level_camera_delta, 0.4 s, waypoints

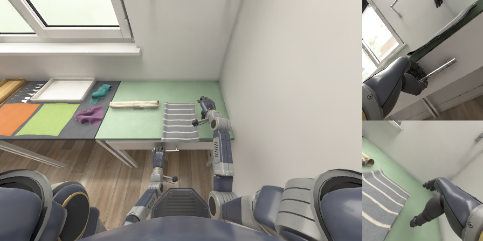R 122 566 486, -9 87 49, -15 -50 86, 96, tips 15 -12 123, 21 104 125, 4 106 126, -12 107 122, -28 104 102. L -118 785 306, 0 67 74, 0 74 -67, 6, tips 16 -37 123, 21 -58 124, 3 -59 124, -12 -59 122, -27 -58 109. Base. Head 0 54. Camera 1496, 0 81 58, 100 0 0

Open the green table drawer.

R500500500t500500500i500502499m500500500r500500500l500500500 L500500498500500500494t503476489i499513495m500507497r501505498l500500500 B483500500
